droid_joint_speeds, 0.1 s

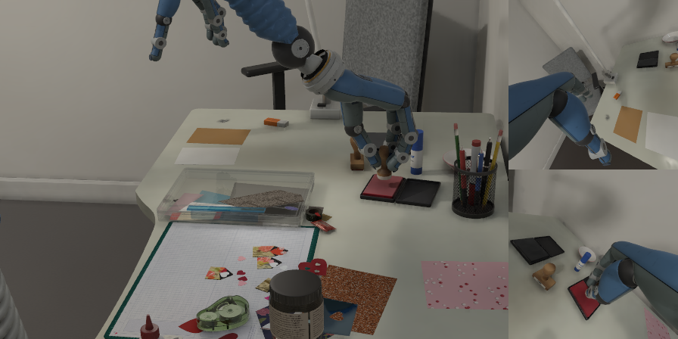R joints 110 -10 -20 80 22 9 12, 878 -408 826, 13 -9 -99, 90 -42 15, 1, tips 27 60 198, 37 86 199, 6 88 200, -22 82 194. L joints 136 -4 11 102 77 11 -71, 760 149 971, 0 0 -100, -100 0 0, 154, tips 26 17 196, 37 -167 199, 7 -168 200, -22 -169 194. Torso joints 280. Camera -227 -1596 1520, 51 76 -41, 82 -57 -5

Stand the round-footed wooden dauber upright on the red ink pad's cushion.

[-0.06, 0.01, -0.01, -0.05, 0.01, 0.01, 0.00, 1.00, 0.000, 0.000, 0.000, 0.000, 0.000, 0.000, 0.000, 0.000, 0.000, 0.000, 0.000, 0.000, 0.00, 0.00, 0.00, 0.00, 0.00, 0.00, 0.00, 0.00, 0.000, 0.000, 0.000, 0.000, 0.000, 0.000, 0.000, 0.000, 0.000, 0.000, 0.000, 0.000, 0.000]
